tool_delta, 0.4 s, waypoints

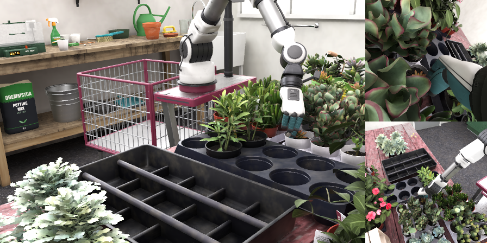R 311 408 1117, -11 99 13, -10 12 -99, 6, tips 17 31 125, 16 61 126, 6 44 69, -10 41 60. Camera 492, -1 30 95, 100 4 0

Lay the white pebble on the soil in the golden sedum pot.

R500500498500500500501t499500500i499502500m500500502r500499504
